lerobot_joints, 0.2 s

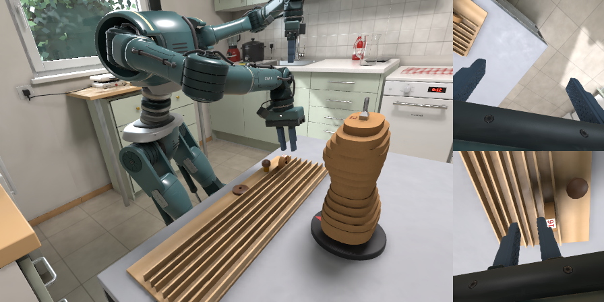R joints 77 29 -94 98 67 -82 4, 475 -107 103, 16 -7 -98, -91 38 -17, 24. L joints 104 40 -86 97 102 -102 58, 463 176 343, 0 0 -100, 0 100 0, 110. Torso joints 411. Base. Camera 517 -852 433, -29 86 -41, 96 28 -8
{"right_j1.pos": 76.7, "right_j2.pos": 29.3, "right_j3.pos": -94.3, "right_j4.pos": 97.7, "right_j5.pos": 66.8, "right_j6.pos": -81.6, "right_j7.pos": 4.4, "right_grip.pos": 22, "left_j1.pos": 103.6, "left_j2.pos": 40.3, "left_j3.pos": -85.7, "left_j4.pos": 96.9, "left_j5.pos": 102.1, "left_j6.pos": -101.7, "left_j7.pos": 58.2, "left_grip.pos": 100, "t1.pos": 410.8, "forward.pos": 0.0, "left.pos": 0.0, "turn_left.pos": 0.0}

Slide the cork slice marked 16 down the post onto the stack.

{"right_j1.pos": 74.3, "right_j2.pos": 26.9, "right_j3.pos": -92.7, "right_j4.pos": 93.2, "right_j5.pos": 72.4, "right_j6.pos": -81.0, "right_j7.pos": 1.3, "right_grip.pos": 22, "left_j1.pos": 103.6, "left_j2.pos": 40.3, "left_j3.pos": -85.7, "left_j4.pos": 96.9, "left_j5.pos": 102.1, "left_j6.pos": -101.7, "left_j7.pos": 58.2, "left_grip.pos": 100, "t1.pos": 410.8, "forward.pos": -0.1, "left.pos": 0.0, "turn_left.pos": 0.0}
